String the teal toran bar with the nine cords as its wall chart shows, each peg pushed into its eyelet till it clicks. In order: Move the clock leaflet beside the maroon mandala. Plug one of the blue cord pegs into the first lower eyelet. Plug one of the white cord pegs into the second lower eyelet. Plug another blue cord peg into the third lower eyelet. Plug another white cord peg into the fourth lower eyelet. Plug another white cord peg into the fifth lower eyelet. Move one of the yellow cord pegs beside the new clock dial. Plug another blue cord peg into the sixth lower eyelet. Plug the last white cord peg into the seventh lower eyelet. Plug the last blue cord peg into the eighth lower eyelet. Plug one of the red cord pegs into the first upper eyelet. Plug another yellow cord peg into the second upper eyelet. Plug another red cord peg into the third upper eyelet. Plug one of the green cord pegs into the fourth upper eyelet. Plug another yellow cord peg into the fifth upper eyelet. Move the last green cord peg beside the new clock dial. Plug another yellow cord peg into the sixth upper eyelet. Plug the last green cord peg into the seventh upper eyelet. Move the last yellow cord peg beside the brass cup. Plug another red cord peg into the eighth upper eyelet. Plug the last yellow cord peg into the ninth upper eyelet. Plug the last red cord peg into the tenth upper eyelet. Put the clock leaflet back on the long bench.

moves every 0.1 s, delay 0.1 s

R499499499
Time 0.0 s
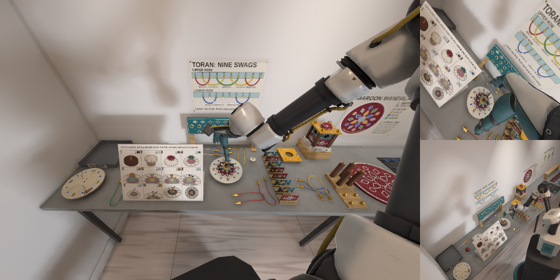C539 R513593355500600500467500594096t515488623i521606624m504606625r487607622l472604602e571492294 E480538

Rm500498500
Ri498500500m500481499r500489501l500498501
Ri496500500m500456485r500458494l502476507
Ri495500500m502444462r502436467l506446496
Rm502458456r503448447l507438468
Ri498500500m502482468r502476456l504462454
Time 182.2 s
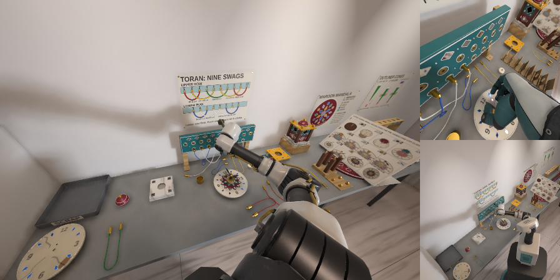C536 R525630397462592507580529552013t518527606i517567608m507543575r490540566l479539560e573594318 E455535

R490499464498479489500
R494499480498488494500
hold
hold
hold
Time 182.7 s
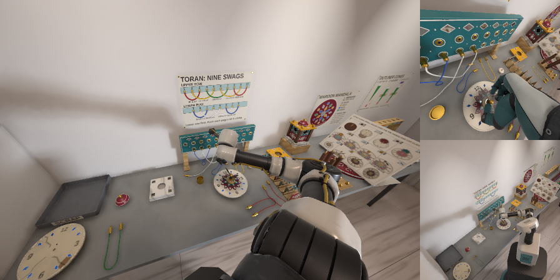C536 R523631384473596497568521570013t518527606i517567608m507543575r490540566l479539560e582582317 E455535

hold
hold
hold
R498499500
hold
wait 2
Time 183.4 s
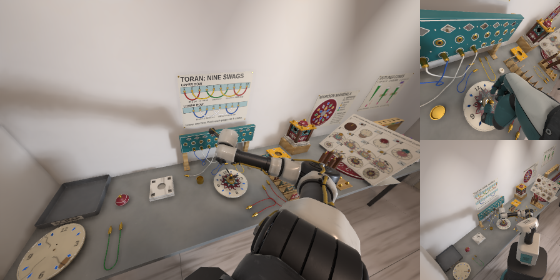C536 R523631385473596497568521570013t518527606i517567608m507543575r490540566l479539560e582584316 E455535

hold
B500496500
B499488501
B498479502
B497472503
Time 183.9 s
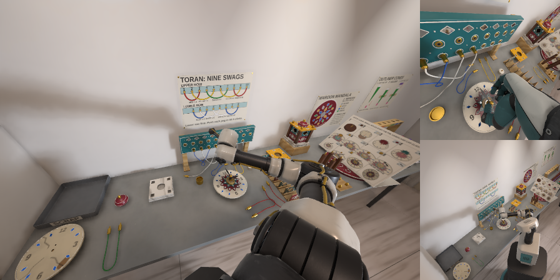C535 R523630385473596497568521570013t518527606i517567608m507543575r490540566l479539560e582584317 E455535

B496465503
B496461503
B496458503
B496457504
B496458504
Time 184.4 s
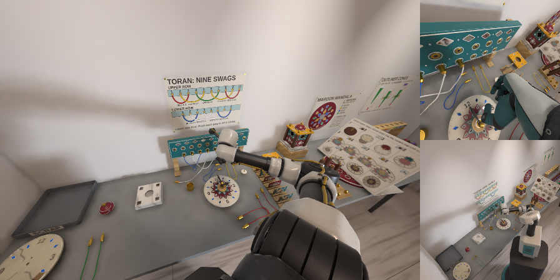C536 R523631385473596497568521570013t518527606i517567608m507543575r490540566l479539560e580584315 E455535

B496461503
B497466503
B497472503
B498481502
B499489501
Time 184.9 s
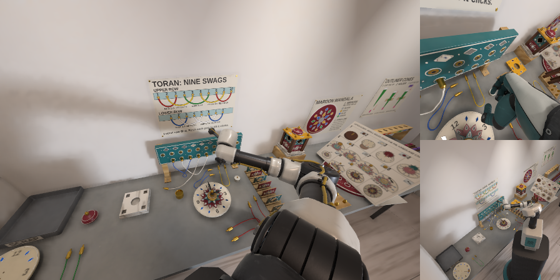C536 R522631384473596497568521570013t518527606i517567608m507543575r490540566l479539560e580584315 E455535

hold
hold
hold
hold
hold
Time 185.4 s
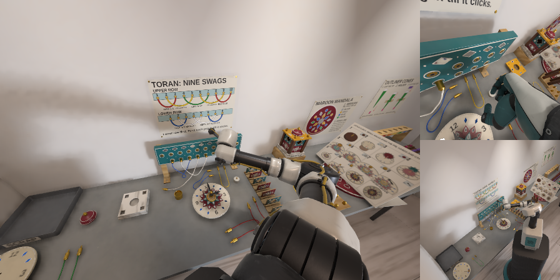C535 R523630385473596497568521570013t518527606i517567608m507543575r490540566l479539560e582584317 E455535

hold
hold
hold
hold
R499503501500493499500
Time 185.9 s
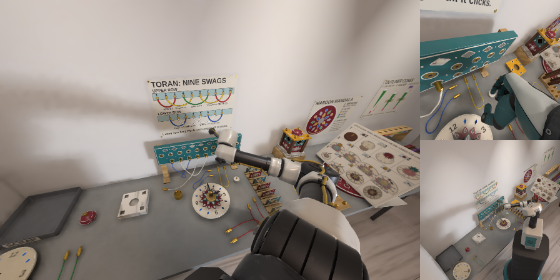C536 R523631385473596497568521570013t518527606i517567608m507543575r490540566l479539560e582584316 E455535

R499509504499485497500
R499517506498475495500
R498522507498469495500
R498524507499465494500
R499523507501464494500
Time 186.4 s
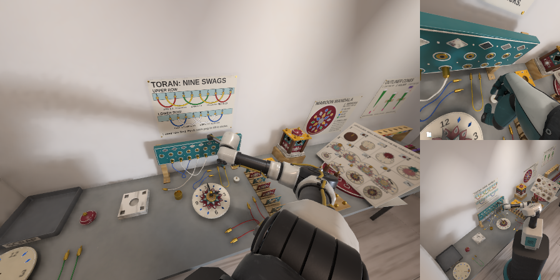C536 R523638387482597487542520588013t518527606i517567608m507543575r490540566l479539560e581587315 E455535

R499522506502466495500
R500521506502468495500
R499520505503470496500
R499519506504471496500
R499518506505472496500
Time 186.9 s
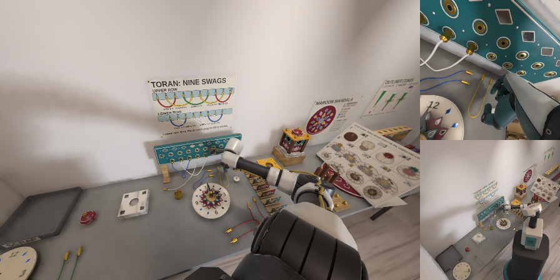C536 R524649390498599484492516598013t518527606i517567608m507543575r490540566l479539560e580593312 E455535

R499518507506472496500
R499517507507472496500
R500518507508472496500
R500516508509473496500
R499515508509475496500
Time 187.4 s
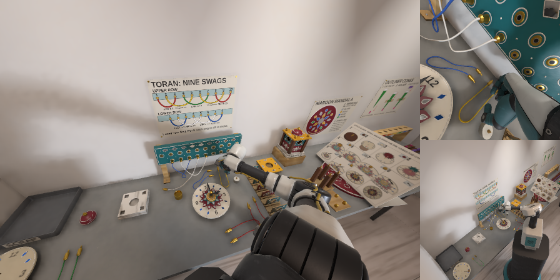C536 R524658394510599496450509586013t518527606i517567608m507543575r490540566l479539560e578599309 E455535

R499514508509477497500
R499513508510478497500
R499513509511479496500
R499512509512479496500
R499512509512480495500
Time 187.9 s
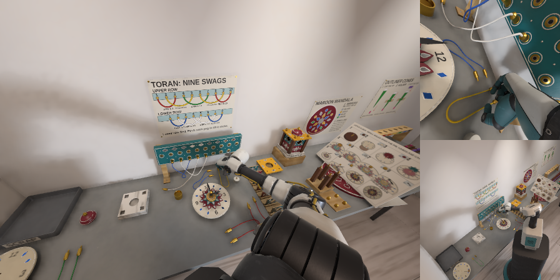C536 R524665399514598516422501563013t518527606i517567608m507543575r490540566l479539560e575603308 E455535

R499510510512481495500
R498508509510484496500
R499506507508488497500
R499502503505493498500
hold
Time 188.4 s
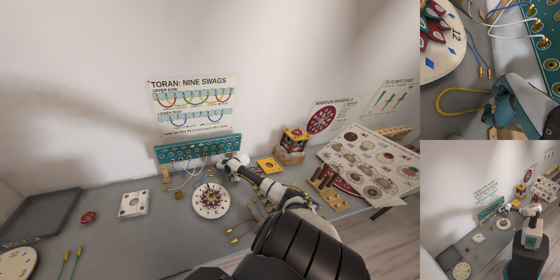C536 R524670404514592535408498540013t518527606i517567608m507543575r490540566l479539560e571607308 E455535

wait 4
R500498499
hold
hold
hold
R493502508502501499500
R487505517503502498500
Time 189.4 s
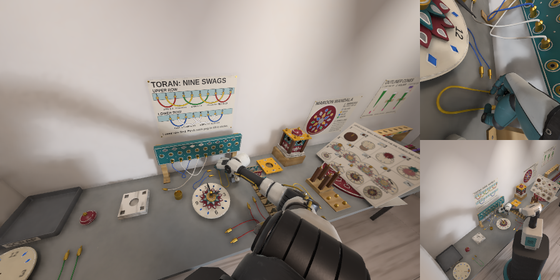C536 R524670405514592537408498539013t518527606i517567608m507543575r490540566l479539560e571607308 E455535

R483507520503503498500
R485506517502503498500
R489505513502502498500
R492504510
R495504506501501499500
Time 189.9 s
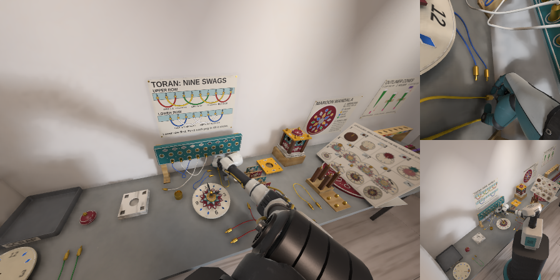C536 R519673413518590539409500542013t518527606i517567608m507543575r490540566l479539560e557613310 E455535

R496504503
R498504501
R500502501
R500502499
R500501499
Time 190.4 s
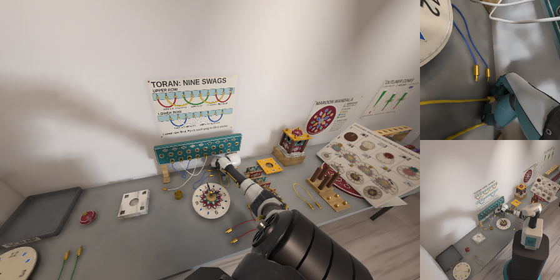C536 R518676415519590540410500543013t518527606i517567608m507543575r490540566l479539560e552614312 E455535

hold
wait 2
R500499501
R499499502
R499499502
hold
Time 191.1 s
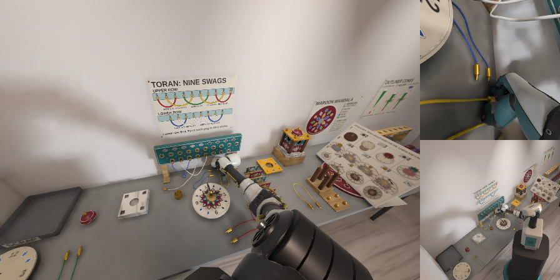C536 R518676416519590540410500543013t518527606i517567607m507543575r490540566l479539560e550614313 E455535

hold
Rt499500500
hold
Rt500505500i501495500
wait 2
Rt500502500i500496501
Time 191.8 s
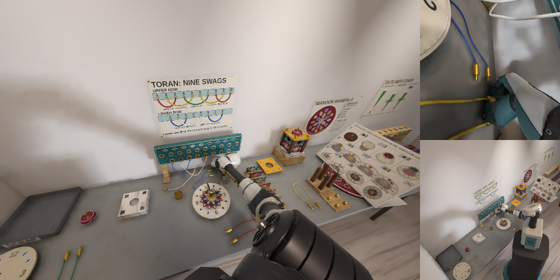C536 R517676416519590540410500543007t517531606i518563607m507543575r490540566l479539560e550614313 E455535

Ri500496501
Rt500498500i500496501
Rt500496500i501495500
Rt500497500i501495500
Ri500495500
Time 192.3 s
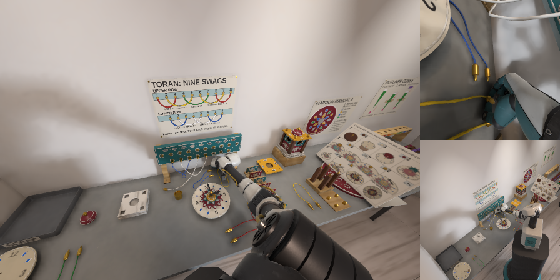C536 R517676416519590540410500543006t517529606i519557608m507543575r490540566l479539560e550614313 E455535

Ri500495500
Rt500502499i500499499m500500499
Rt501506498i501497498m500500497r500500498l500500498
Rt501510496i501494495r500500497
Ri502492496m500500497l501500497
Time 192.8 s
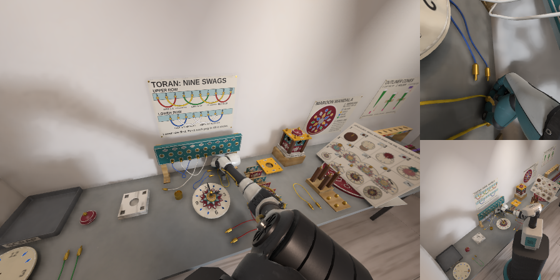C536 R517676416519590540410500543003t518531606i519555607m507543573r490540565l479539559e550614313 E455535

R501497497i502491495m500500497r500500497
R502495494m500500497r500500497l501501498
R504492490m500500497l500500498
R506488488501499499500t499502498i500493496m500500497r500500497l500500498
R508484487500497498500t499499499i500495497m500500497l500500498
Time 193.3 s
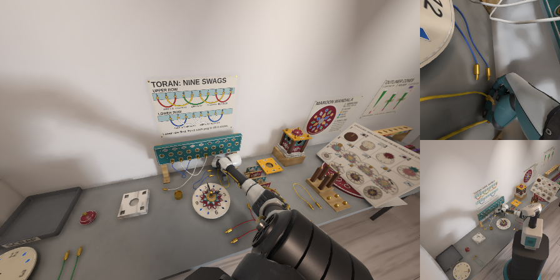C536 R519675414519590539410500543002t519533606i520557608m507544568r490540561l479540555e553614311 E455535

R509482486499495497500m500500497r500501497l500501498
R506479485497493496500m500500497l500501498
R504476482496493496500t499501499m500501498
R501471479494492495500t499502499r499501499l500501499
R500468476493491494500t500503499i501495497m500501499r499501499l500501499
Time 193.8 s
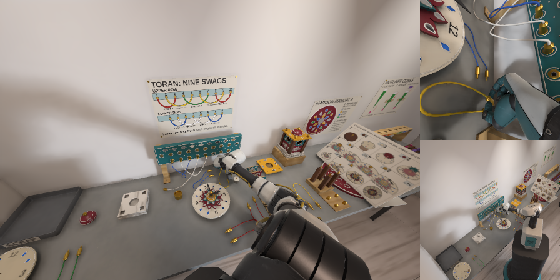C536 R522666407520590538406506535003t518531606i519556608m507544564r490541558l479541552e565609310 E455535

R498466475492490493500t500504498i501494496
R496459478492488493500t500504498i501492496r500501499
R498458480490487492500t499505497i501491495l500500499
R499458484489487492500i502490494m500500499r500501499
R500456489490489494500t499505496
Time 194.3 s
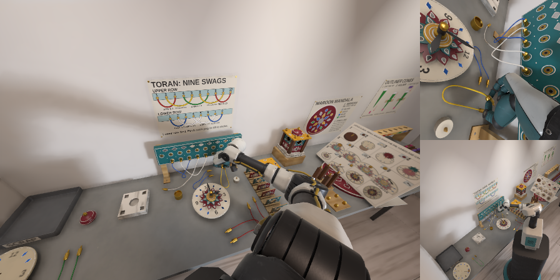C536 R521650396525592531403521515003t518533607i518556608m507545563r490542556l478542551e577595314 E455535

R501453492491490495500
R502450496492492496500
R503447498492492498500
R504443501493494501500
R505441503493494503500
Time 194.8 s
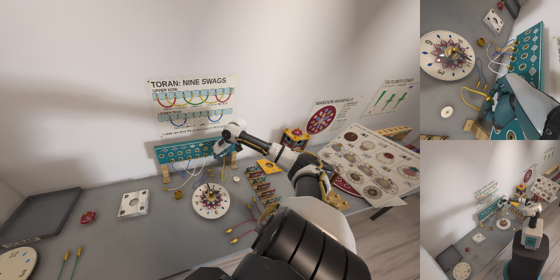C536 R522628393527594522404528497003t518533607i518557608m507545562r490543556l478542551e578580321 E455535

R505443503494495504500
R504448502495496506500
R501451498496496507500
R498452494497495508500t499502498i502493495
R493450490497493509500t498499499i501495497
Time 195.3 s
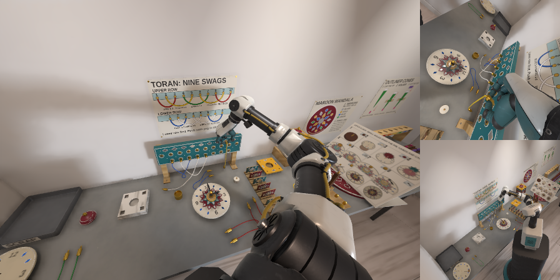C536 R523604394517597516403519487003t518533607i518557608m507545562r490543556l478542551e577570325 E455535

R489448487497492511500i501494496
R484450484497492512500t499500499m500500501
R480455482497492512500t500502498i501494496
R475463478498492512500t500504498i501493496
R468469474498491512500t500505498
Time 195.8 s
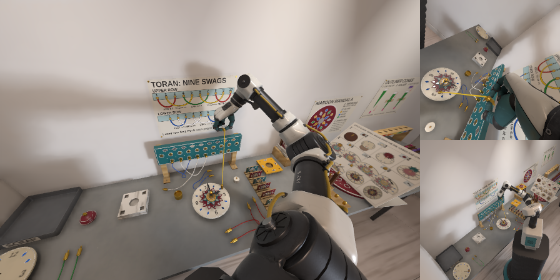C536 R516582388497599513403500474003t517532606i519556607m507545563r490543556l478542551e576565327 E455535

R463474468498490511500i502492495m500500499
R459477464497488511500t500505497i502490494
R455481460497487511500
R454485458496487512500
R453492456496487512500
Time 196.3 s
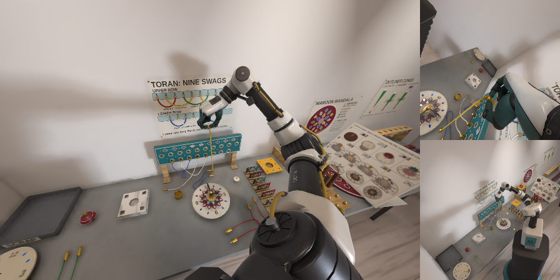C536 R497571372477597507411482457002t518533607i519556608m507545562r490543556l478542551e572567329 E455535

R453497455496487512500
R452502454496487512500
R453506454495487512500
R453510453495487513500
R454514452494487513500
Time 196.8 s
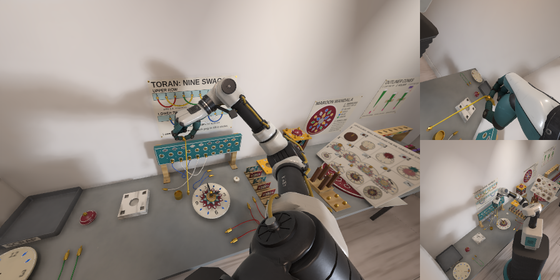C536 R474571351459591494427463442002t518533607i519556608m507545562r490543556l478542551e564577331 E455535

R455517450494488514500
R457518449494488515500
R459519448494490516500
R460519446493490517500
R462519446492492517500
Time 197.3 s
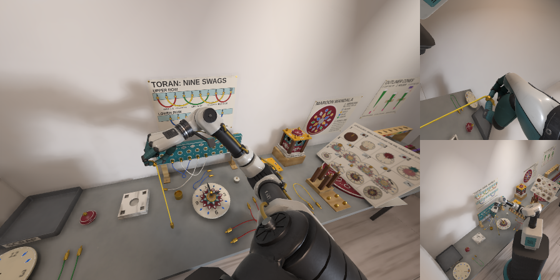C536 R453580327441577476451443435002t518533607i519556608m507545562r490543556l478542551e550597327 E455535

R464518446491494518500
R468515449491496517500
R472512453491498516500
R477508460492500515500
R481505466493501513500
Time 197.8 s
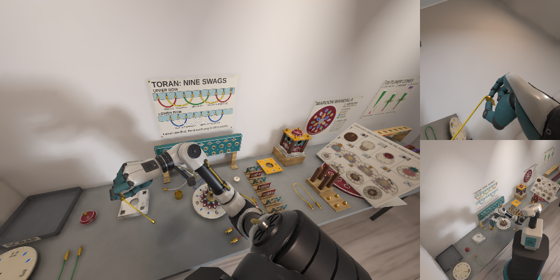C536 R436587303425554462475423441002t518533607i519556608m507545562r490543556l478542551e533622307 E455535

R485503472494502510500t498501498i502492495
R487502475494502509500t498499499i501495496
R491507482496503505500t498500499i501494496
R497517489500505501500t499502499i501493496
R505528498506507495500t500504498i501493496
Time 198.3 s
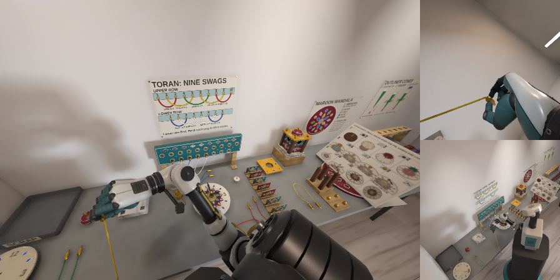C535 R430589292417539461485415449003t517531606i519555607m507545562r490543556l478542551e524633286 E455535

R513538507511509489500t500505497i501492495
R519546514514510485500t500505497i502491494
R522552518515510483500t500501498i502493495
R519544515513508485500t499500499i501493496
R511524508508505491500i500494496
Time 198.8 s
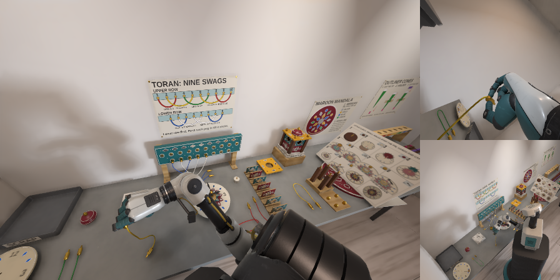C535 R437611298422560482461431439002t517533606i520556608m507545562r490543556l478542551e536634281 E455535

Rt499501499
Ri501495497
Rt500500499m500500501
hold
hold
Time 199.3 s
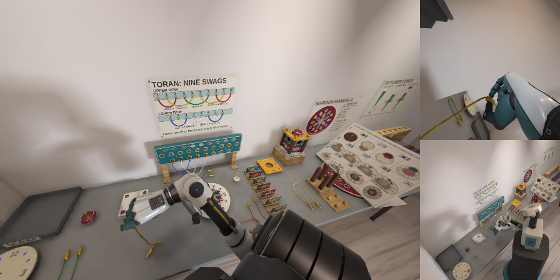C535 R439615300425565487456436437004t517531606i519555607m507545563r490543556l478542551e540634280 E455535

Rl500500501
hold
R501505502501501498500
R509523510506505492500
R519542517511508486500
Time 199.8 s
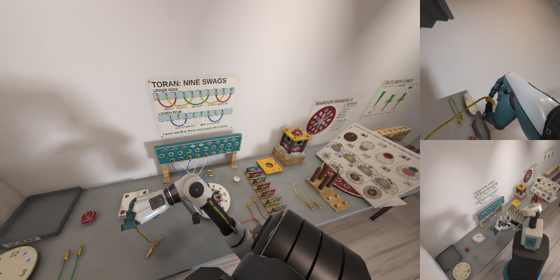C535 R440616301426566488454437437004t517531606i519555607m507545563r490543556l478542552e540634280 E455535

R526552521513510483500t500502499l501500500
R529553521513510483500t500503499i501495497
R530553521513510483500t500504499i501494497
R530552522513509483500t500505498i502493496
R531552522513509482500i502492494
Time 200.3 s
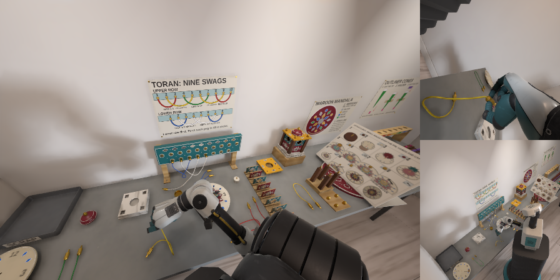C535 R453641312446583513431466436003t517532607i519556608m507545563r490543556l478542551e550633275 E455535

R531550522512509483500t500505496i502490493l500500499
R529547519511509484500m500500499
R525542517509507486500
R516538513507505490500t499504497i501491494
R507534510504503494500
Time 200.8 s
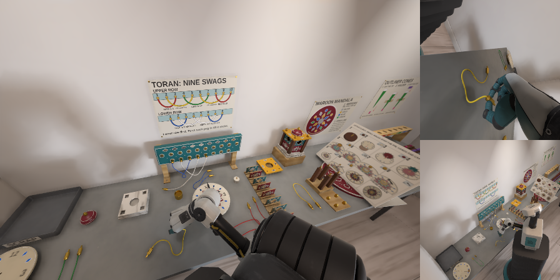C535 R468665322471590533418495442002t518533606i519556608m507545562r490543556l478542551e553633266 E455535

R500530507502502497500
R497523505
R497513502t499503497
Rt499501498i502492495
Rt499499499i501495496
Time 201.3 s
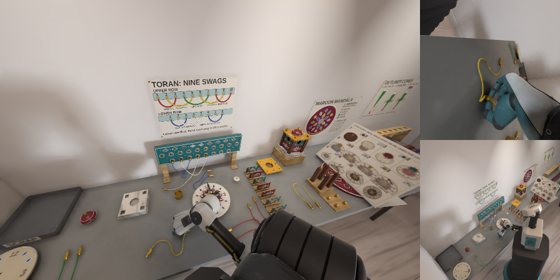C535 R469676325475590536417499444002t517533606i519556608m507545562r490543556l478542551e550634263 E455535

Ri501494496m500500501
Ri501495497l501500501
R499499500
hold
R499500501
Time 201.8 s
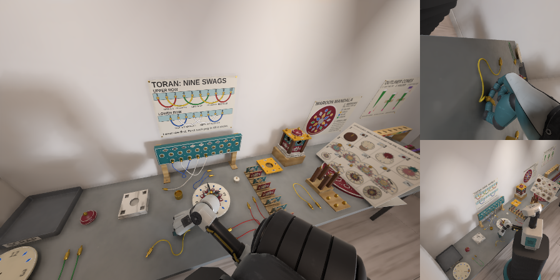C535 R469676325475590536417500444004t517531606i519555607m507545563r490543556l478542551e550634263 E455535

hold
hold
R499499500
hold
Ri501496498
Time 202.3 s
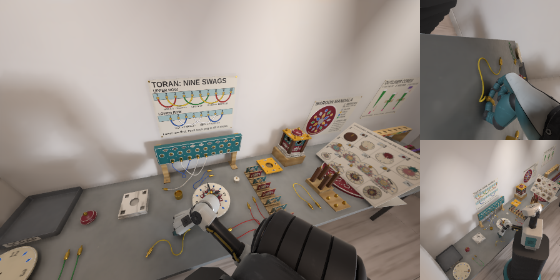C535 R469676325475590536417500444004t517531606i519555607m507545563r490543556l478542551e550634263 E455535

Ri500498499
Rt500499500i500501500
Rt500497501i500503500
Rt500495501i500505500
Rt500494501i499509500m500499504r500499502l500499502
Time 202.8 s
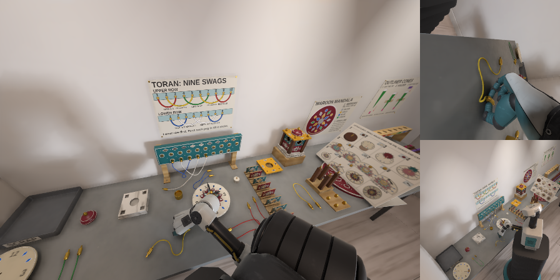C535 R469676325475590536417500444007t517529607i519557607m507545563r490543556l478542551e550634263 E455535

Rt500498499m500499507r500500504l500499503
Rm500499507r500499503
Rt500502500m499500506r500498506l501498505
R500491498m499500504
R502479496t500502500m500500503r500500503l500500503
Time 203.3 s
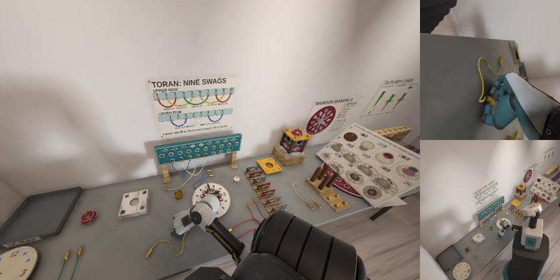C535 R469676325475590536417500444013t517527606i518566607m506543572r490541562l479540556e550634263 E455535

R506470499500502499500i499500501r500500502l500500502
R509469504499506498500t501501500r500500502l500500502
R513471515496512496500
R516472525494519495500
R520472535493524494500
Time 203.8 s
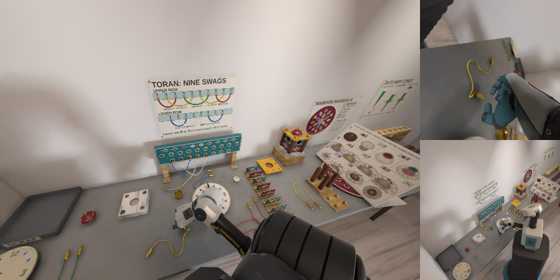C535 R474664328482592536412501453011t517528607i517566608m507543574r490541565l478539560e555632268 E455535

R523472539493528494500
R526473542492531494500
R528476542493532494500
R528480540494532495500
R527485536495530496500
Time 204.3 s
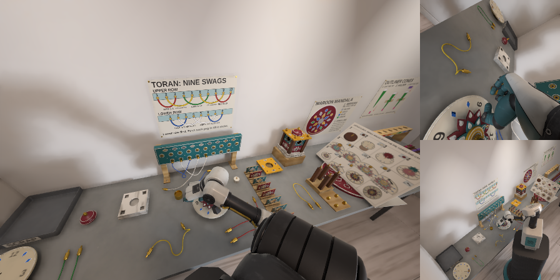C535 R487652346506596527400507498011t518528607i517566608m507543574r490541566l478539560e569621288 E455535

R525490532495528496500
R524493531496526497500
R523497531496526498500
R523500531496526500500
R521504531496526502500
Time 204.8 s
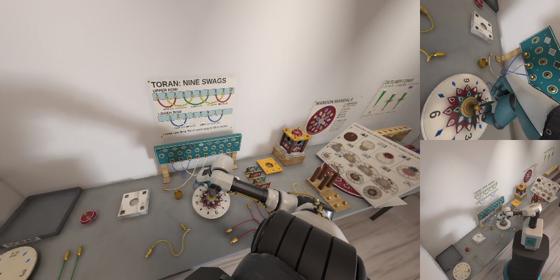C536 R500649361519597513410513541011t518528607i517566608m507543574r490541566l478539560e579606301 E455535

R520506531496526503500
R518508530495526505500
R516510529495526507500
R512512528495524509500
R509513527495523510500
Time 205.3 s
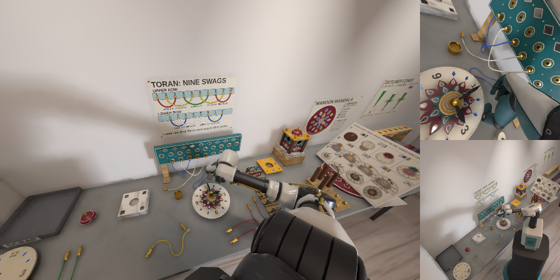C536 R509653375513599497434511574011t518528607i517566608m507543574r490541566l478539560e580600305 E455535

R505514526495521511500
R502514525496520512500
R497516526497519514500
R492517529499520516500
R488517529500517516500
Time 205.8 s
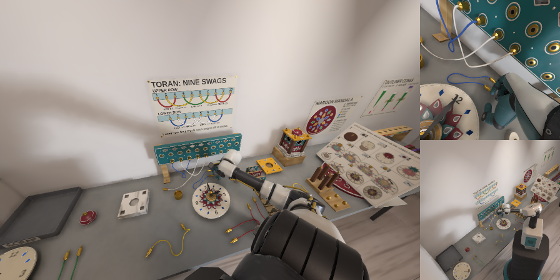C536 R510661387490599488460507592011t518528607i517566608m507543574r490541566l478539560e574606306 E455535

R486514524502513513500
R489508515502508508500
R494503506
R498499501
hold
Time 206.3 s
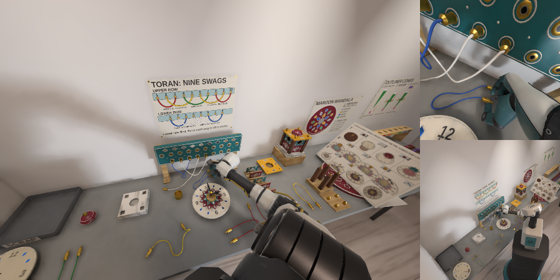C536 R505666396473596493475501597011t518528607i517566608m507543574r490541566l478539560e564614305 E455535

hold
hold
hold
R500498498
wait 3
R498505503500499500500
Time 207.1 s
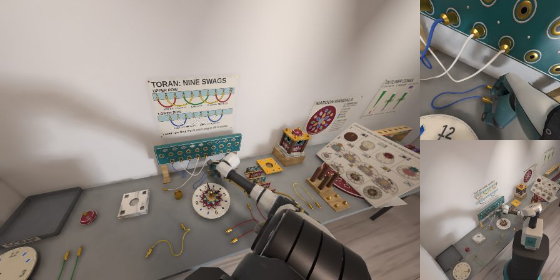C536 R505666396473596493475500597011t518528607i517566608m507543574r490541566l478539560e564614305 E455535

R497512506500498500500
R496516506500497500500
R496515505
R496513503
R497511501501499499500
